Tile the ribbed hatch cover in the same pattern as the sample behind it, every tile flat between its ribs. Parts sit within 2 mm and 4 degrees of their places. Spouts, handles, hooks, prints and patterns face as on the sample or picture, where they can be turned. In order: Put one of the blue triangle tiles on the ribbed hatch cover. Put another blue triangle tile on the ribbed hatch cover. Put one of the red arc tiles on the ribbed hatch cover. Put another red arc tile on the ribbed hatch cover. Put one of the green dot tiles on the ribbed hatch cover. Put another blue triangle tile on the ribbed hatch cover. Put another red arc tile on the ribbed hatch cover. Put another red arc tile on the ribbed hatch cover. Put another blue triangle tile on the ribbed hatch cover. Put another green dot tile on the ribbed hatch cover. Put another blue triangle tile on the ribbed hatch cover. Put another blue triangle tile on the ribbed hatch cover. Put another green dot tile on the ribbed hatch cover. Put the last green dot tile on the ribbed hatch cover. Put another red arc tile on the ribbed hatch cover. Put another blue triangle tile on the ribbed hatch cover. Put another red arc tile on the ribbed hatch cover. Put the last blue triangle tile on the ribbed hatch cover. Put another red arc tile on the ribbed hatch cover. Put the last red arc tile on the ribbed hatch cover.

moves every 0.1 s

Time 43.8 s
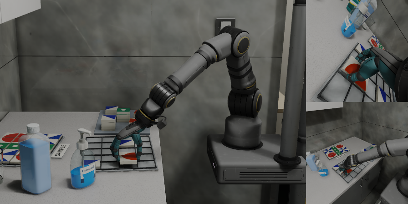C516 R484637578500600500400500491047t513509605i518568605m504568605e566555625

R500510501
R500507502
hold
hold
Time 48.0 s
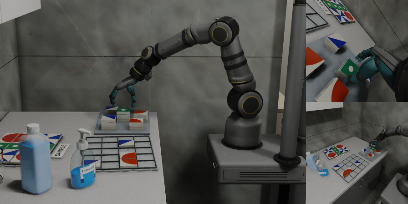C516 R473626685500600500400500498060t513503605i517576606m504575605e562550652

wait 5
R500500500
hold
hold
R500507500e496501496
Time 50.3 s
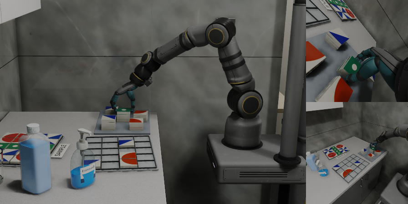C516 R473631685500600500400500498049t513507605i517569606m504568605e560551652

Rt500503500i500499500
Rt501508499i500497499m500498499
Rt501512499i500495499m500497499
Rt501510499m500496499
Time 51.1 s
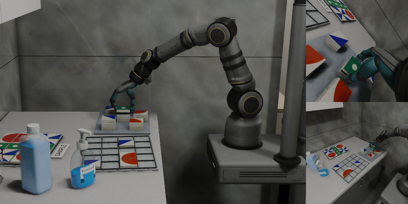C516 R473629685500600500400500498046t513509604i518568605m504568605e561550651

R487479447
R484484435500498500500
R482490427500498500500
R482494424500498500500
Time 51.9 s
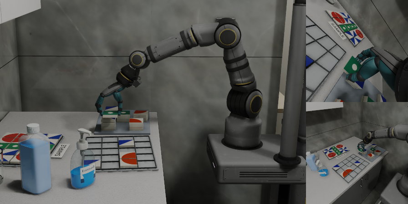C516 R463623644500600501400500495046t513509604i518568605m504568605e563551641

R482513422499498500500
R482518422499497500500
R482522423
R483525426
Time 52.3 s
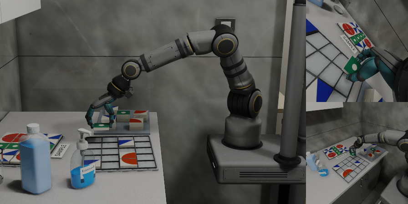C516 R458627621501600500400501492046t513509604i518568605m504568605e558556630

R485525437500498501500
R489524453
R493519471
hold
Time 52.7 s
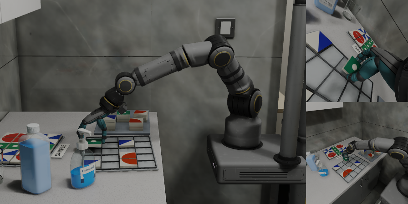C516 R454634604500600500400500491046t513509604i518568605m504568605e553563621

R499505495
hold
R500500500
hold
hold
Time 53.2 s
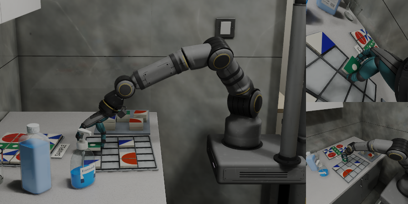C516 R454636602500600500400500491046t513509604i518568605m504568605e553564620

R501504501
R501509501500499500500
R501511501t501512499i500493500
R501510501
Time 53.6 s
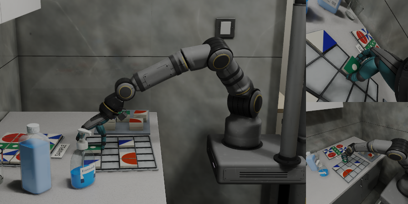C516 R454638602500600500401500490046t513509604i518568605m504568605e552564620

hold
R500503501
hold
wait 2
Rt501509500i500495500m500496500
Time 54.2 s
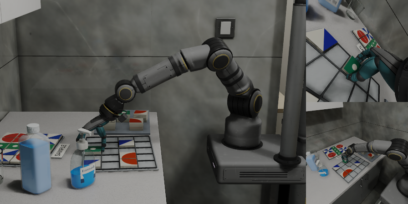C516 R454639602500600500401500490046t513509604i518568605m504568605e552564620

Rt500503500i500498500m500499500
Rt500499500i500501500m500501500
Rt500499500i500501500
Rt500498500i500502500m500502500
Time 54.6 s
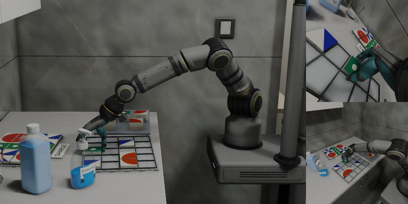C516 R454639602500600500401500490050t513507605i518569606m504569605e552564620

Rt500498500i500503500m500503500
R500500501t500495500i500507500m500506500
Rt500496500
Rt500498500i500503500
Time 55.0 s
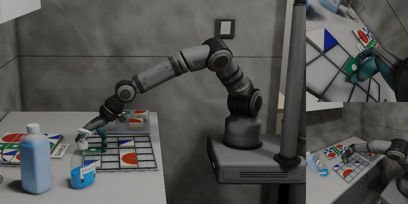C516 R454640602500600500401500490060t513503605i518575606m504575605e552564620

hold
R500497501
R500485505
R500471511
R501462526500501500500
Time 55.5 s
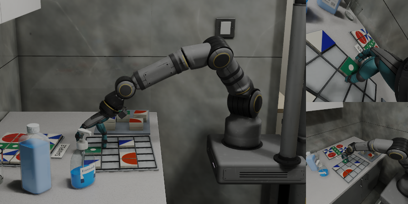C516 R454635604500600500401500490060t513503605i518575606m504575605e553563620

R502461541
R503466558500502499500
R504472569
R504480577e507484533
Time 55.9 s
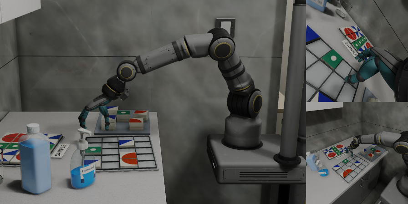C516 R455625620500600500400500491060t513503605i518575606m504575605e556557628

R504486579500501500500
R504492580500502500500
R504496580
R504498580500502500500
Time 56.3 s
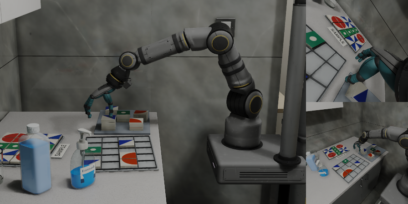C516 R456622643500600500400500493060t513503605i518575606m504575605e557554638

R505499580500502500500
R505499580
R504500580500502500500
R504502580
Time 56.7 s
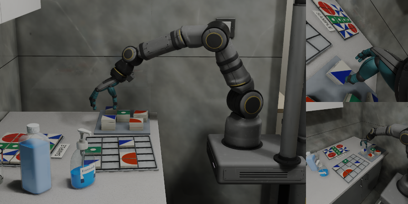C516 R457622664500600500400500494060t513503605i518575606m504575605e555553646

R504505580500502500500
R504510580e479512524
R505514579500502500500
R504517577
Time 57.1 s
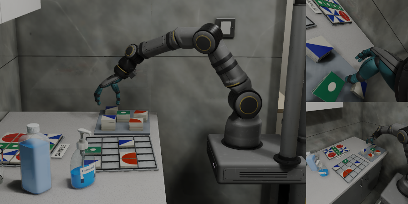C516 R458625690500600500400500496060t513503605i518575606m504575605e549556653

R504518572500502500500
R503518557
R503517540
R502512522
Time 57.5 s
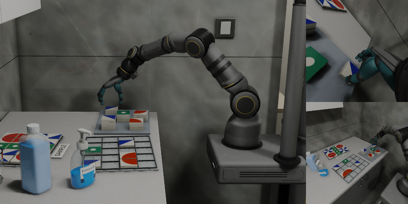C516 R459630706500600500400500497060t513503605i518575606m504575605e543562662

R501507511
hold
hold
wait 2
R500507500500499500500
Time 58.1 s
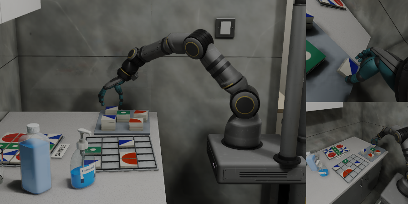C516 R460632709500600500400500498060t513503605i518575606m504575605e542563663

R500513500500498500500
R500516500
R500513500
hold
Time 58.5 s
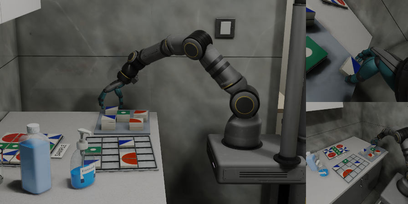C516 R459635709500600500400500496060t513503605i518575606m504575605e541564664

hold
hold
R500501500
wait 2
Rt500505500i500496500m500495500
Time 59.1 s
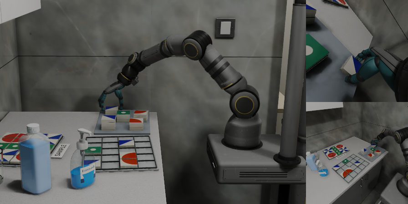C516 R460637709500600500400500496060t513503605i518575606m504575605e541564664

Ri500491500
Rt500505500i500496500m500495500
Rt500504500i500496500m500495500
Rt500504500i500497500
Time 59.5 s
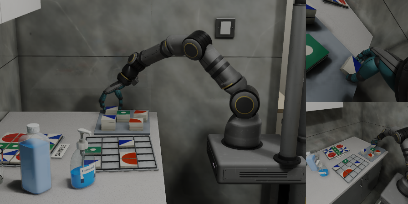C516 R460637709500600500400500496050t513507605i518570606m504570605e541564664

Rt500501500i500499500m499500500
Rt500506500i500498500m500499500
Rt500510499i500495499m500498499
R500492498500499500500t500511499i500494499m500497499
R500480493500497500500t500512499i500492499m500495499
R501469480500493500500
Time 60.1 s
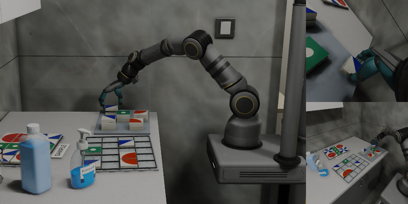C516 R460634708500600500400500494047t513509604i518568605m503569605e541564664

R503465463500487500500
R505468445500481500500
R506474433500476500500
R506481425500473500500e520484480
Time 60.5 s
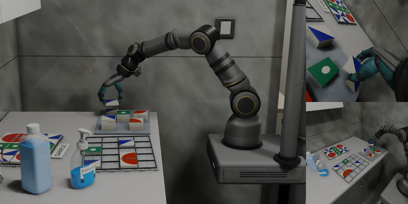C516 R461625693500600500403500476047t513509604i518568605m503569605e547558660

R506487422500472500500
R506492421500472500500
R506496421500472500500
R507498420500472500500
